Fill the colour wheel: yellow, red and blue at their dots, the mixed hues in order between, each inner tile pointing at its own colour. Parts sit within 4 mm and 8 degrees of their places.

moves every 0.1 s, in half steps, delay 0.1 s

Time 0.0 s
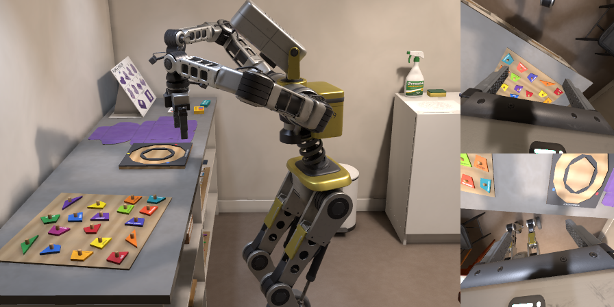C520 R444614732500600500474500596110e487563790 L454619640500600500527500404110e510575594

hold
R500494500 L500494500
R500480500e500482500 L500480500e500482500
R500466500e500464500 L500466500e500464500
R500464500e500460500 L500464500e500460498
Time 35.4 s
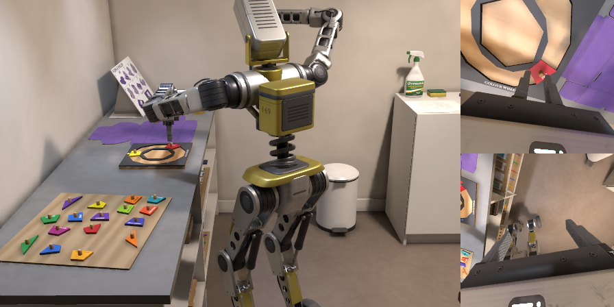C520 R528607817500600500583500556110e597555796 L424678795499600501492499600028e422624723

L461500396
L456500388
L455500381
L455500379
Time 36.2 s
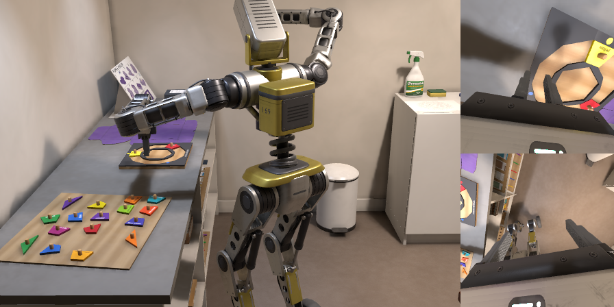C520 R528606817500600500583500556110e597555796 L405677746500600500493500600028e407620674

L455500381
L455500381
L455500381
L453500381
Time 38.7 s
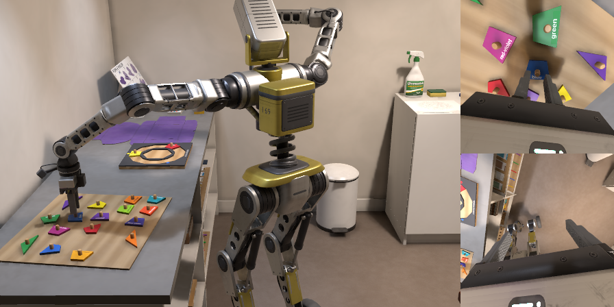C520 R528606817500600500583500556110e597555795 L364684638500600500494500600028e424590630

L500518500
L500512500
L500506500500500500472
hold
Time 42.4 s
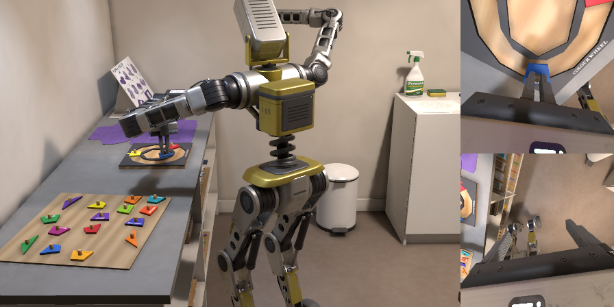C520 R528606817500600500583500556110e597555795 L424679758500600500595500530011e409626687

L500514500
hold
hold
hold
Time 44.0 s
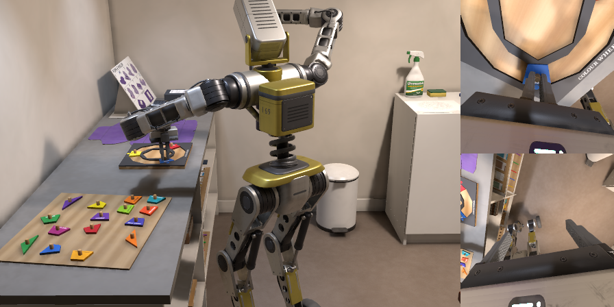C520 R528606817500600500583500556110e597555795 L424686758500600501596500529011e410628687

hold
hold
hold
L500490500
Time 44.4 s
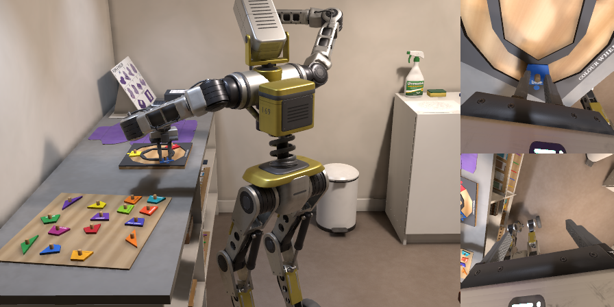C520 R528606817500600500583500556110e597556795 L424686758500600501596500529028e410628687

L500474500
L498464496
L495464489
L488472475
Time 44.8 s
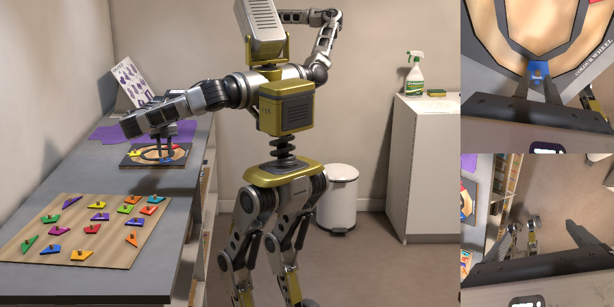C520 R528606817500600500583500556110e597555795 L423681757500600501596500529028e409626686

L480482450
L471492425
L462498406
L457500394502500500500
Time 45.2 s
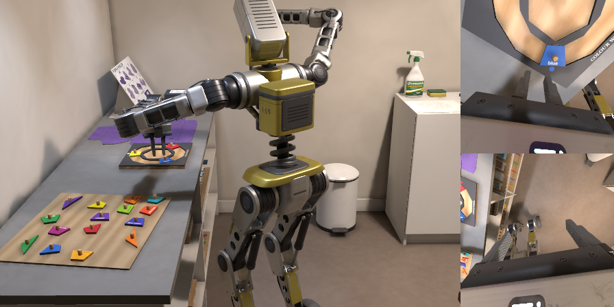C520 R528606817500600500583500556110e597556795 L418677744500600501596500529028e407622675

L458500386
L458500384
L461500382
L461500380
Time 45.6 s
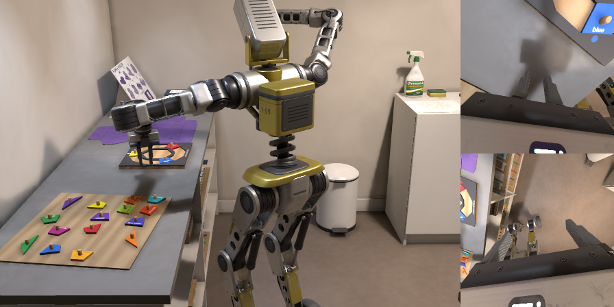C520 R528606817500600500583500556110e597556795 L409677719500600502596500529028e411609650

L463500380500500500500
L465500380
L467498379502500500500e559426447
L467500379e558440453
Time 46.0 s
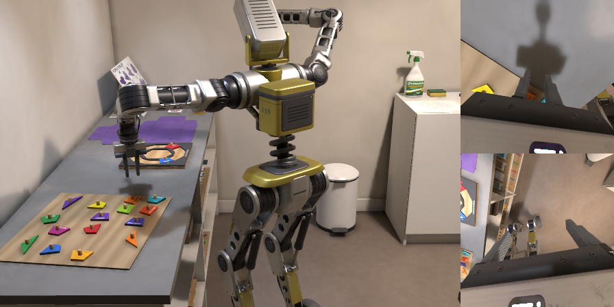C520 R528606817500600500583500556110e597556795 L401677692500600502596500529028e422590633

L469500379e553452465
L471500377e549462472
L473500377e547472474
L475500377e543486474
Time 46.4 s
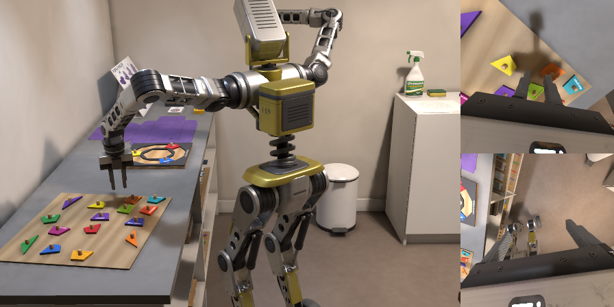C520 R528607817500600500583500556110e597555796 L394677664500600503596499530028e434578624

L477500377502502500500e536494477
L479500378e532502479
L481500376e530510479
L483500376e524520480
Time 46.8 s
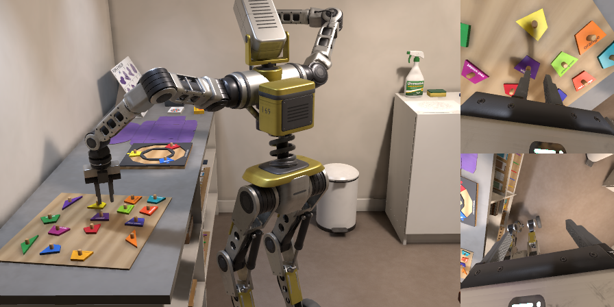C520 R528606817500600500583500556110e597555796 L389677637500600504596499529028e443577619

L485500376500502502500
L487502376
L487504376
L489506380500500500500
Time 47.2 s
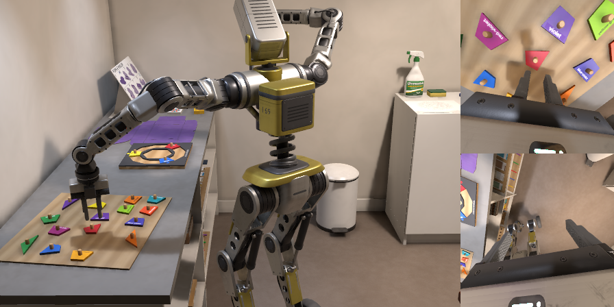C520 R528606817500600500583500556110e597555796 L386677609499600505596500529028e447583615

L490508387
L493512401
L495516421
L497518444
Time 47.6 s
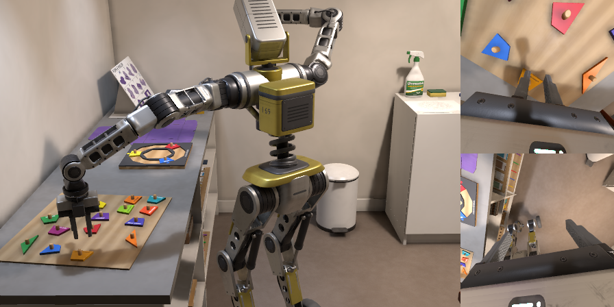C520 R528606817500600500583500556110e597555796 L384680586499600506596499529028e443594615

L497516466
L498510482
hold
hold
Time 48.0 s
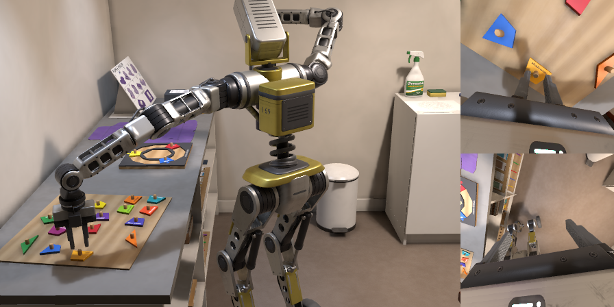C520 R528606817500600500583500556110e597555795 L384683579499600505596500529028e439603617

L500500500500500500500
hold
hold
L500510498
L498520496
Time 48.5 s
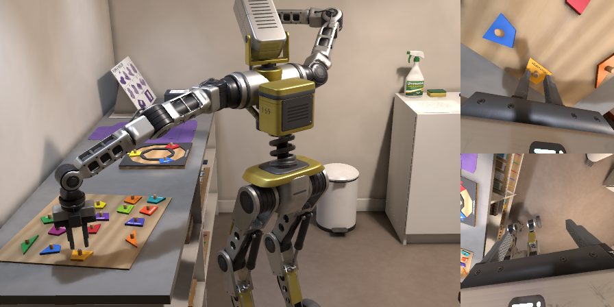C520 R528606817500600500583500556110e597555795 L384683579499600505596499529028e439603617

L496522496e497532506
L498520498e502528504
L500512500e502516504
L500506500500500500472
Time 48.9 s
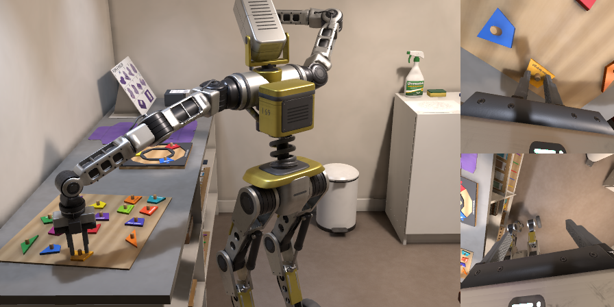C520 R528606817500600500583500556110e597556795 L384687579499600505596500529028e438609618

hold
L500500500
hold
L500496500
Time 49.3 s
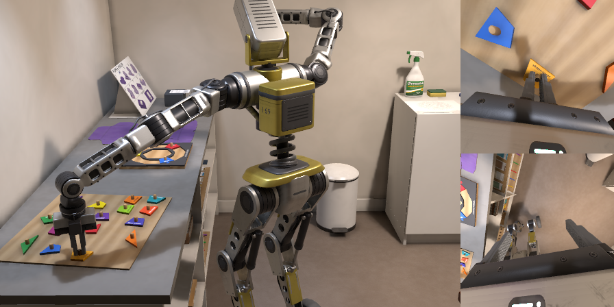C520 R528606817500600500583500556110e597555795 L384688579499600505596500529011e438610619

L500480500
L500464500
L501458506
L503458516
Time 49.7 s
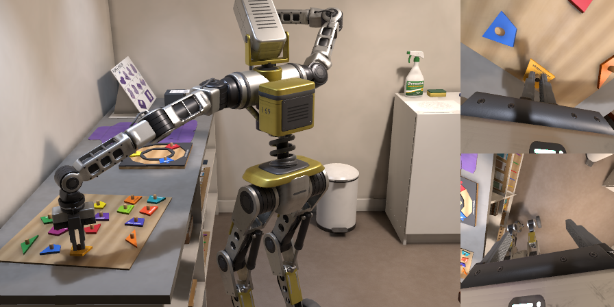C520 R528606817500600500583500556110e597555795 L384682579499600505596500529011e439606617

L502468540
L502480564
L504490591
L504496613e527456492
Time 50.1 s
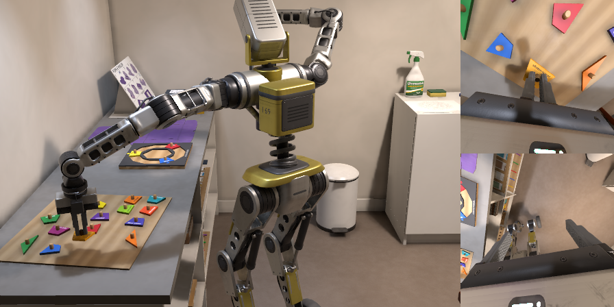C520 R528606817500600500583500556110e597555795 L384676589499600505596500529011e445595614

L505500625
L506500629
L506502631
L506500631
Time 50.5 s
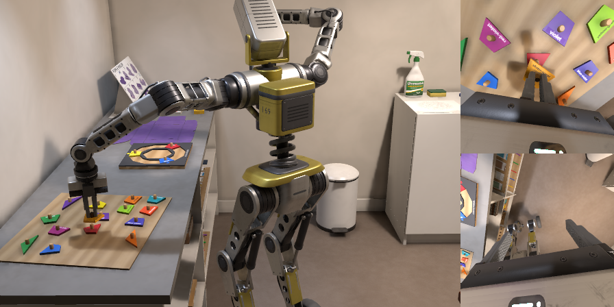C520 R528606817500600500583500556110e597555795 L385676617498600504596500529011e448585614

L506500631500498500500e474484518
L506500631500494500500e468494519
L506500631502492500500e462500523
L506502629502490498500e455508526
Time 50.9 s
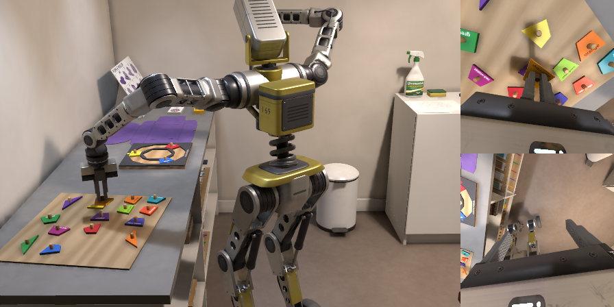C520 R528606817500600500583500556110e597555796 L386676646498600504595500531011e442581618

L504502629500488498500e449520530
L504500629500486500500
L504500629500484500500
L506500629500482500500
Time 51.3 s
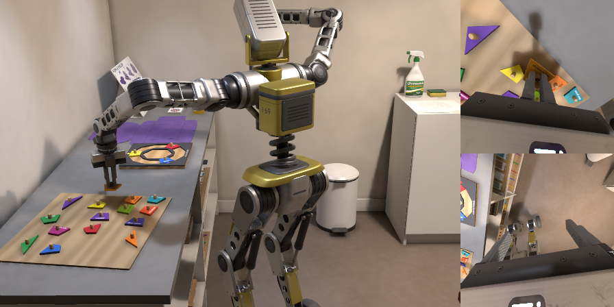C520 R528606817500600500583500556110e597555796 L388676675498600504592500539011e431584625

L504500629502480500500
L504500629502478500500
L504498629500476500500
L504498629500474500500
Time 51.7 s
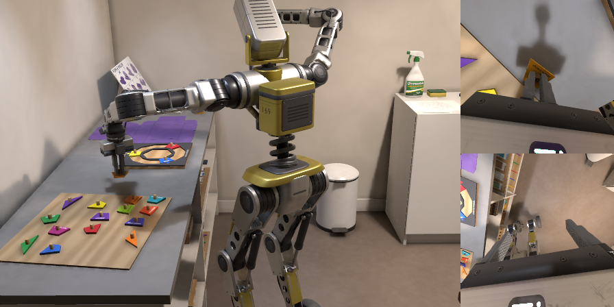C520 R528606817500600500583500556110e597555796 L389676704498600504585500553011e418596637

L504500629500472502500
L504500629500470502500e464560607
L504500629500468500500e474548612
L506500629502466500500e483540621
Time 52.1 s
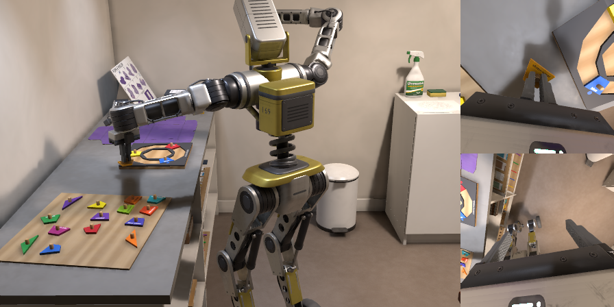C520 R528606817500600500583500556110e597555795 L390676733497600503571500571011e408611658

L506500629502464500500e493530624
L504500629500462500500e504524629
L506500631500460502500
L506500629502462502500
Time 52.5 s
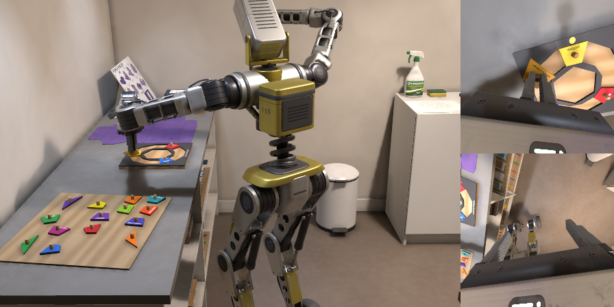C520 R528606817500600500583500556110e597556795 L391676762496600502548500588011e407619686

L505500617502464502500
L505502603502466500500
L503506581502474500500
L501510556502482502500
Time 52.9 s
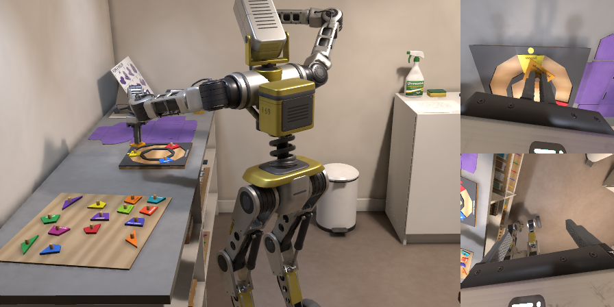C520 R528606817500600500583500556110e597555795 L392676786496600501523500597011e415619714

L499518530500488502500
L499526512500494500500
L500526504
L500522500
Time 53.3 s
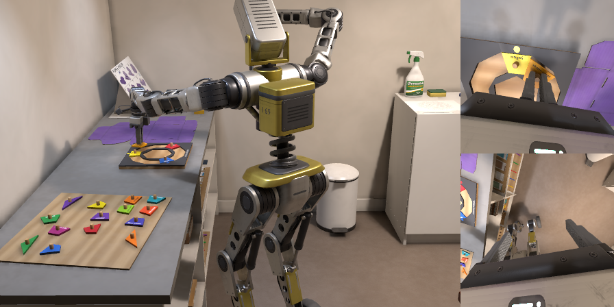C520 R528606817500600500583500556110e597555795 L392681792495600501515500599011e422618725

L500514500
hold
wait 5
L500502500
L500506500
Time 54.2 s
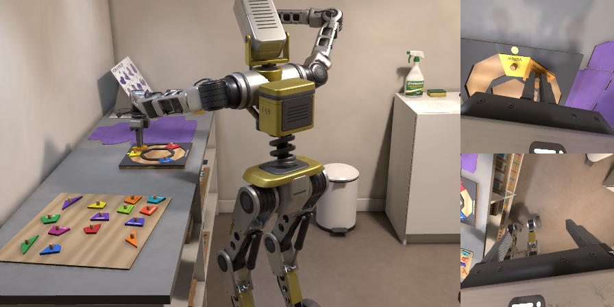C520 R528606817500600500583500556110e597556795 L392683792495600501515500599011e423620726

L500512500
L500514500
L500510500
L500506500
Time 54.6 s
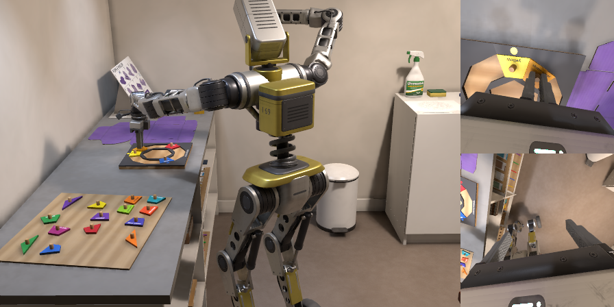C520 R528606817500600500583500556110e597556795 L392685792495600501515500599011e424620727

hold
L500502500
hold
hold
L500500500500500500517
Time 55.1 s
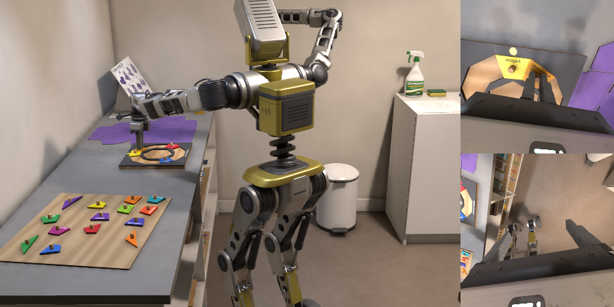C520 R528606817500600500583500556110e597556795 L392686792495600501515500599011e424621727

hold
hold
hold
L500498500
L500484500
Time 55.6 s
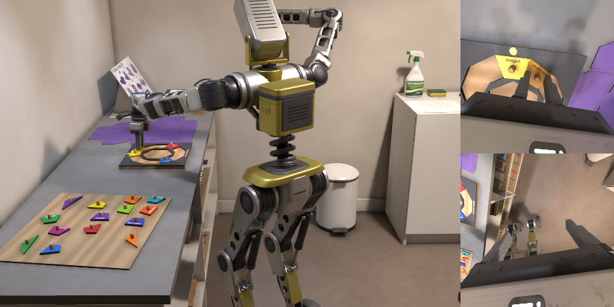C520 R528606817500600500583500556110e597556795 L392686792495600501515500599028e424621727

L500468500
L501462494500508500500
L501468484500520500500
L503478464500534500500
